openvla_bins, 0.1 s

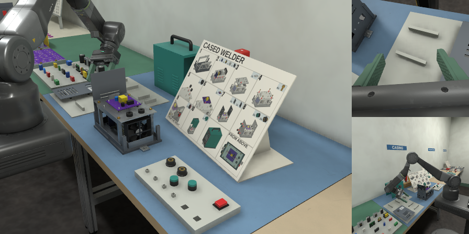R -301 -152 1330, -22 90 -38, -88 -2 48, 82. Base. Camera 1339, 0 -90 -44

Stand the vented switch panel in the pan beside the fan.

126 127 136 137 138 131 190 128 128 128
